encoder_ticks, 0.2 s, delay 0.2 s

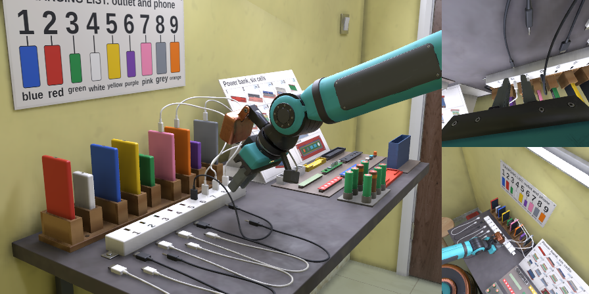R joints -4 -13 126 2 27 -2, 636 48 64, 64 6 -77, -9 100 1, 23. Base. Camera -55 753 384, 71 -67 -23, -69 -73 -1
1997,1900,3482,2068,2355,2025,23,0,0,2048

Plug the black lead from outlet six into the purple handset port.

1991,1901,3485,2026,2352,2074,23,0,0,2048
